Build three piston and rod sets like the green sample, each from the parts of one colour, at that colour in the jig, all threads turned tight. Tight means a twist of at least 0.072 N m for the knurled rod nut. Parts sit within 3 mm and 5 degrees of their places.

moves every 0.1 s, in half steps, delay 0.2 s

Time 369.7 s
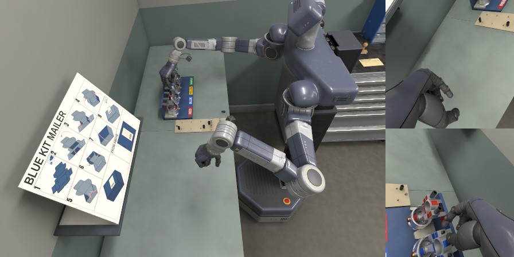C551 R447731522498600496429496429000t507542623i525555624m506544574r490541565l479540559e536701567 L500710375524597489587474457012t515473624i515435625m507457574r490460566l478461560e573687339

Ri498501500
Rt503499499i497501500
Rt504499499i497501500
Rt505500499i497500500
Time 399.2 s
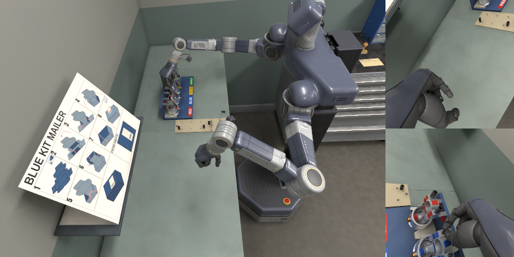C551 R448731522498600496429496429000t511544623i522552624m506544574r490541565l479540559e536701567 L500710375524597489587474457012t515473624i515435625m507457574r490460566l478461560e573687339

Ri497500499
Rt505501499i498500500
Rt502494501i498506502
Rt501492502i498508502
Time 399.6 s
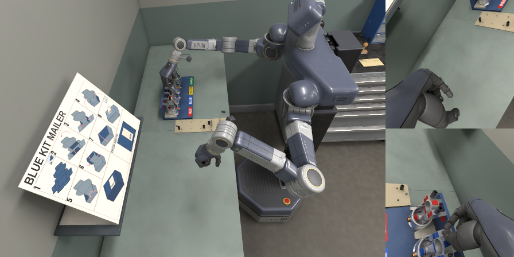C551 R448731522498600496429496429000t515542622i518554623m506544574r490541565l479540559e536701567 L500710375524597489587474457012t515473624i515435625m507457574r490460566l478461560e573687339

Rt500490501i498509501
Rt498494500i500506500
Rt494497500i505503500
Rt490502500i510499500
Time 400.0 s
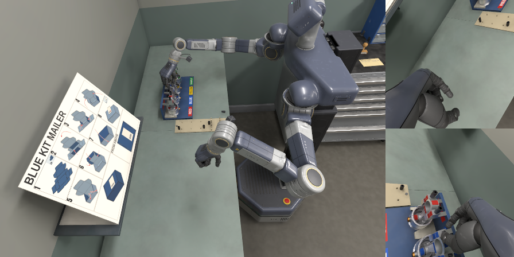C551 R448731522498600496429496429003t517535624i515561625m507544574r490541565l479540559e536701567 L500710375524597489587474457012t515473624i515435625m507457574r490460566l478461560e573687339

Rt489505500i511495500
Rt493507500i507494500
Rt499507500i501493499
Rt504508499i496492498
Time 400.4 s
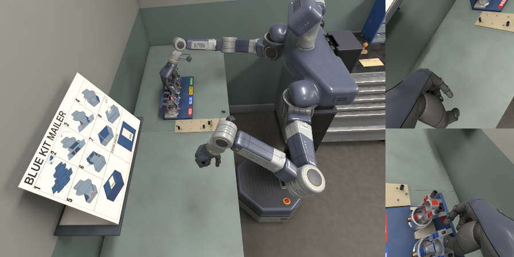C551 R448731522498600496429496429004t507534624i525562625m506544574r490541565l479540559e536701567 L500710375524597489587474457012t515473624i515435625m507457574r490460566l478461560e573687339

Rt506508499i495492498
Rt506504499i497496499
Rt504501500i498499500
Rt503499500i499501500
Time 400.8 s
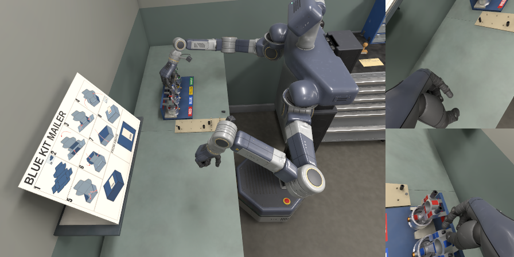C551 R448731522498600496429496429000t508543623i524553623m506544574r490541565l479540559e536701567 L500710375524597489587474457012t515473624i515435625m507457574r490460566l478461560e573687339

Rt503499500i498501500
Rt504499500i497501500
Rt505499499i497501500
Rt505500499i496501500
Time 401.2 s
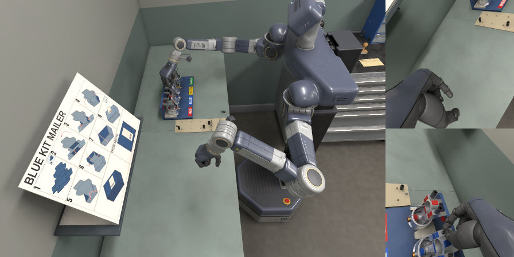C551 R448731522498600496429496429000t512544623i521553623m506544574r490541565l479540559e536701567 L500710375524597489587474457012t515473624i515435625m507457574r490460566l478461560e573687339

Rt505501499
hold
Rt502493501i499507501
Rt501490501i498510501
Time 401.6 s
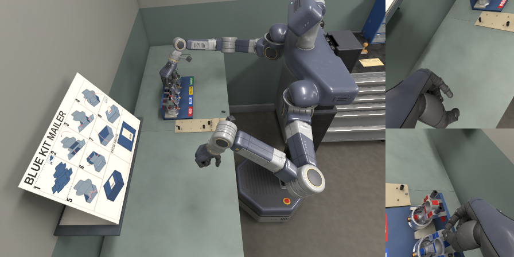C551 R448731522498600496429496429000t516542622i517555624m506544574r490541565l479540559e536701567 L500710375524597489587474457012t515473624i515435625m507457574r490460566l478461560e573687339

Ri499509501
Rt495495501i503505501
Rt490500500i508500500
Rt488504500i511496500
